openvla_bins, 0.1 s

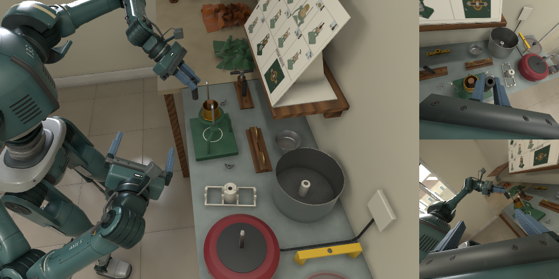R -146 15 711, 4 -68 73, 92 30 24, 110. L -47 -172 950, 71 61 36, -35 75 -56, 19. Base. Camera 965, -6 -61 -79

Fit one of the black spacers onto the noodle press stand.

128 128 128 128 128 128 255 133 130 127 128 128 128 0 128 128 128
